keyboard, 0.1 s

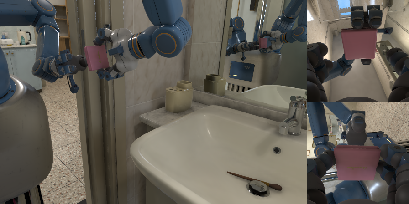R -134 81 606, -80 28 53, 23 96 -16, 58, tips 0 -41 115, 15 39 117, -15 39 117. L -194 98 627, 79 -25 -56, 58 -1 82, 84, tips 0 54 116, 15 -52 117, -15 -52 117. Camera 1196, 1 33 94, 100 -2 0

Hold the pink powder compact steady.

R> x15 L> d9 r3 s5 x10 thumb 0 -3 0 index 0 2 0 middle 0 2 0
